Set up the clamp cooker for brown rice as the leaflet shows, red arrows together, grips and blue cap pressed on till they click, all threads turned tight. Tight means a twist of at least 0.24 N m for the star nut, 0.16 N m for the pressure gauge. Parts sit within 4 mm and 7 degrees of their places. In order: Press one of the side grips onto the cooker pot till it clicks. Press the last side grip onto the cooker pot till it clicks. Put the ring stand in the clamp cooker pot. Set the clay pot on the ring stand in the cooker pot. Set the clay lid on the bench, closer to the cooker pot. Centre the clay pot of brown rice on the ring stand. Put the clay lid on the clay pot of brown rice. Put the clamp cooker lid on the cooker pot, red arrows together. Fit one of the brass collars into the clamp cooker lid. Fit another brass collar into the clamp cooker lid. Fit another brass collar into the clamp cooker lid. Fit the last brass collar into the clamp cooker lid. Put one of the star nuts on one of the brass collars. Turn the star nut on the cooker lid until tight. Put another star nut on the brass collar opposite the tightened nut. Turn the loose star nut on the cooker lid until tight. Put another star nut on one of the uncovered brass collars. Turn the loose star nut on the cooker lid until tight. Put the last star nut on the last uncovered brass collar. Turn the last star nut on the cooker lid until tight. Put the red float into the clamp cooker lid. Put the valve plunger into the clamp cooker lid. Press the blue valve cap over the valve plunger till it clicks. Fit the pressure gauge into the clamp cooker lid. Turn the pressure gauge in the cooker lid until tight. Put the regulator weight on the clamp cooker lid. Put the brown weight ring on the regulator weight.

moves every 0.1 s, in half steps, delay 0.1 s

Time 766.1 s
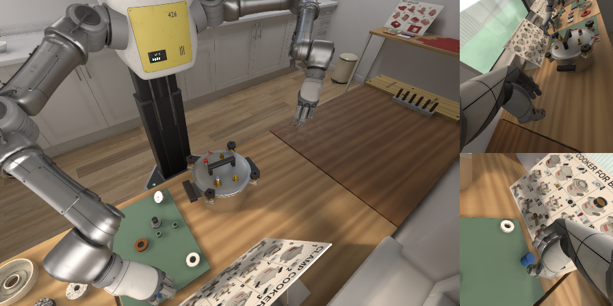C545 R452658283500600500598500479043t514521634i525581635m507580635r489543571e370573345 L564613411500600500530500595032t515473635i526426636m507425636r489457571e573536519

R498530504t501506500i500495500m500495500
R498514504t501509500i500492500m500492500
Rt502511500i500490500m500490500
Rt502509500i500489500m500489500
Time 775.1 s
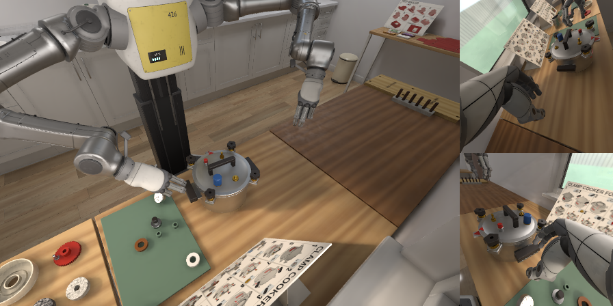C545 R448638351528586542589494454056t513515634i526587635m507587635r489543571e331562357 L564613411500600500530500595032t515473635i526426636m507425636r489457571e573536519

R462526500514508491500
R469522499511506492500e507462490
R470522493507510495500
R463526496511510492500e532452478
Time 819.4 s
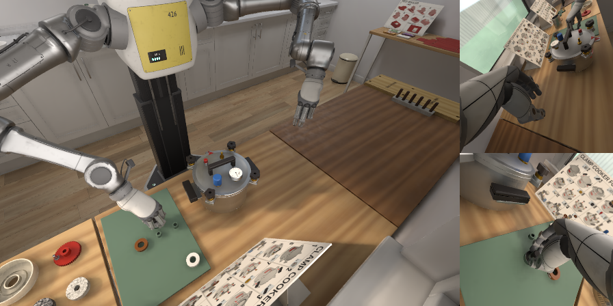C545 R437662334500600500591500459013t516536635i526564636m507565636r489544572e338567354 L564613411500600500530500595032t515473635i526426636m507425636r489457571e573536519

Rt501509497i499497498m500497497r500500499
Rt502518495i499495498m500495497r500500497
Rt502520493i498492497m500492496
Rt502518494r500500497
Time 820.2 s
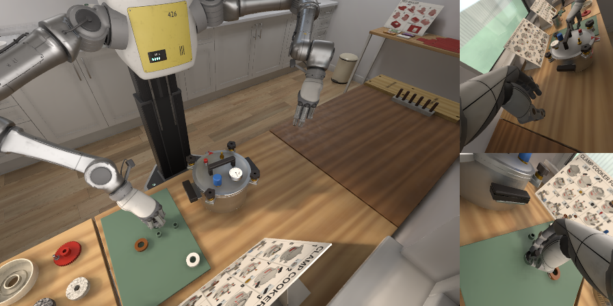C545 R437662334500600500591500459009t516538634i525562635m506564635r489544566e338567354 L564613411500600500530500595032t515473635i526426636m507425636r489457571e573536519

Rt501517495r500501497
Rt501517494r500501497
Rt501517494r500501497
R501496503t501517494
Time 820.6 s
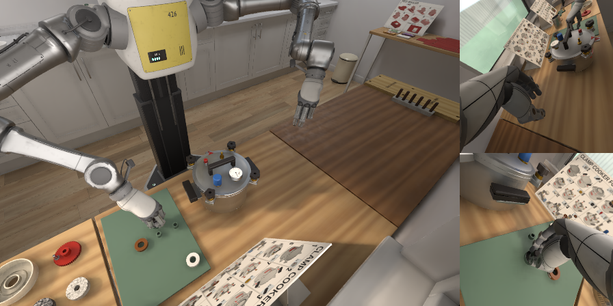C545 R437662334500600500591500459009t516538634i525562635m506564635r489545562e338567354 L564613411500600500530500595032t515473635i526426636m507425636r489457571e573536519

Rt501516495i499491497r500501499
Rt501516495r500501499
Rt501516495
Rt501516494
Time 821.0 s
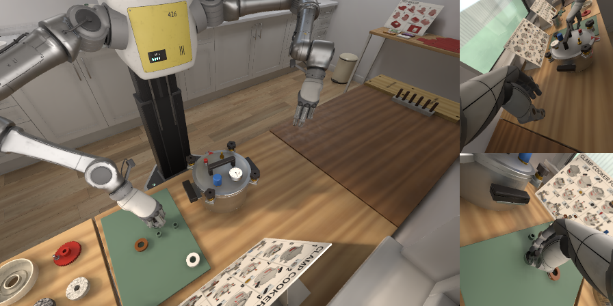C545 R438661334500600500591500459009t516538634i526562635m506564635r489546561e338567354 L564613411500600500530500595032t515473635i526426636m507425636r489457571e573536519

R499488502t501516494
R501470503t501516494
R513450514500498500500t501516495
R530436529500494500500t501516495
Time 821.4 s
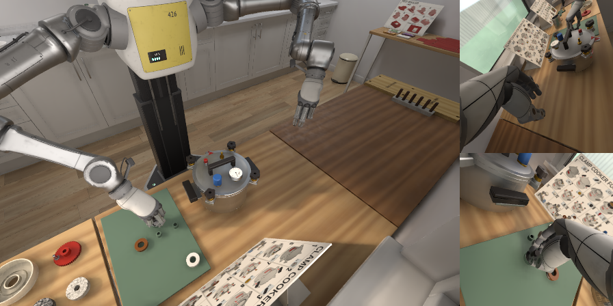C545 R438659334500600500591500459009t516538634i526562635m506564635r489546560e338565354 L564613411500600500530500595032t515473635i526426636m507425636r489457571e573536519

R545430544500492500500t501516495m500492497
R555428554500492500500t501516495
R560430557500492500500t501516495
R560430557502490501500t501516495
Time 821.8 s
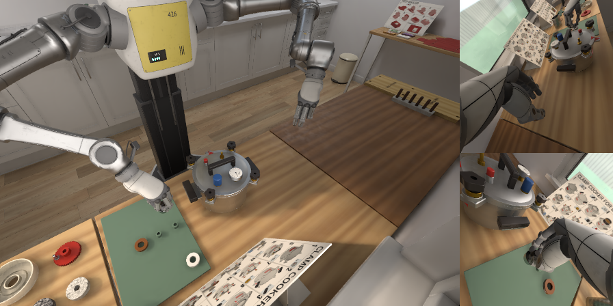C545 R446646341500600500593500463009t516538634i526562635m507564635r489546560e341559351 L564613411500600500530500595032t515473635i526426636m507425636r489457571e573536519

R559430559502490501500t501516494e554474475
R559432559500490500500t501516494e559474475
R559432559500490500500t501516494
R561434560500490500500t501516495
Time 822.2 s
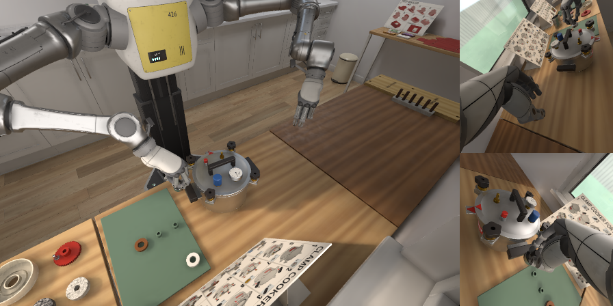C545 R460630355500600500596500470009t516538634i526562635m507564635r489546560e354553345 L564614411500600500530500595032t515473635i526426636m507425636r489457571e573536519

R563438561500490500500t501516495
R565444562500490500500t501516495
R567454565500490500500t501516495
R572468570501490498500t501516494e598502486
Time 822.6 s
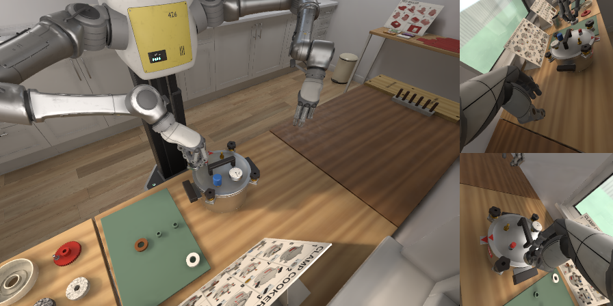C545 R474618367500600500597500477009t516538634i526562635m507564635r489546560e369551341 L564613411500600500530500595032t515473635i526426636m507425636r489457571e573536519

R573486571501490498500t501516494
R571498567500490500500t501516494
R557508555500492500500t500516495
R537516538501494498500t500516495
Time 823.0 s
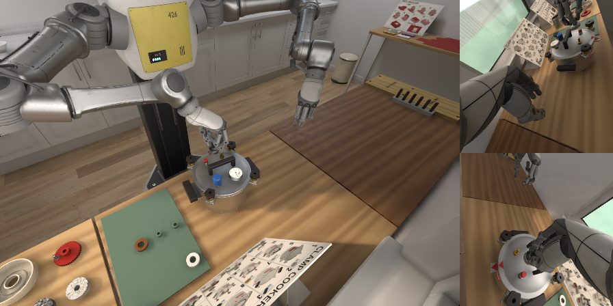C545 R489616381499600500599501484009t517538634i526562635m507564635r489546560e389555340 L564614411500600500530500595032t515473635i526426636m507425636r489457571e573536519

R515516519t500516495
R501508507t501516494
Rt501516494
Rt500516494
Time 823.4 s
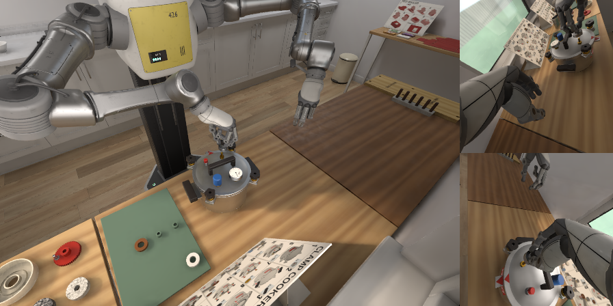C545 R493619384500600500599500486009t516538634i526562635m507564635r489546560e392558340 L564613411500600500530500595032t515473635i526426636m507425636r489457571e573536519

Rt500516495
Rt500516495
Rt500516495
R496498500t500516494
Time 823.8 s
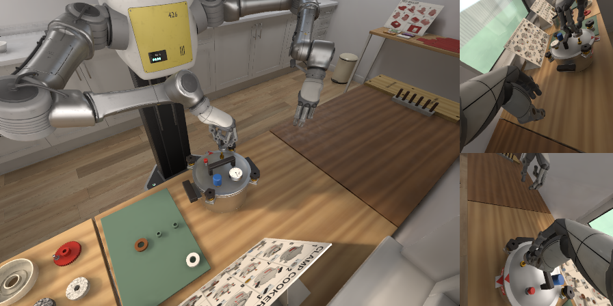C545 R493619384500600500599500486009t516538634i526562635m507564635r489546560e392558340 L564614411500600500530500595032t515473635i526426636m507425636r489457571e573536519

Rt500516494
Rt500516494
Rt500516495
Rt500516495
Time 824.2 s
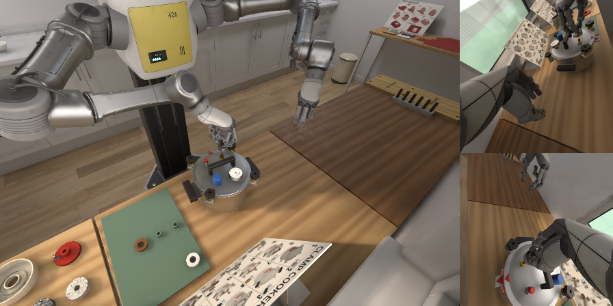C545 R493619384500600500599500486009t516538634i526562635m507564635r489546560e392558340 L564613411500600500530500595032t515473635i526426636m507425636r489457571e573536519

Rt500516495
R494502499t500516494
R492508498t500516494
R494516499t500516494i497491496
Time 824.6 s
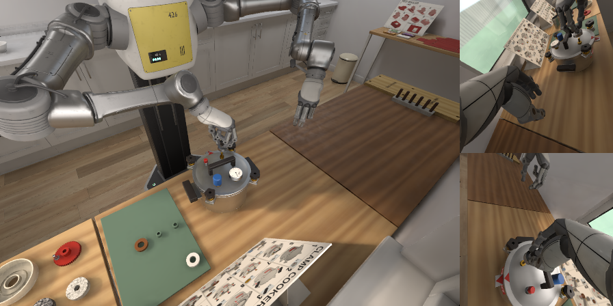C545 R492620384500600500599500486009t516538634i526562635m507564635r489546560e391558340 L564614411500600500530500595032t515473635i526426636m507425636r489457571e573536519

R496522500t500516495
R497526501t500516495
R497526501t500516495i498491497
R497526501t500516494e503516504
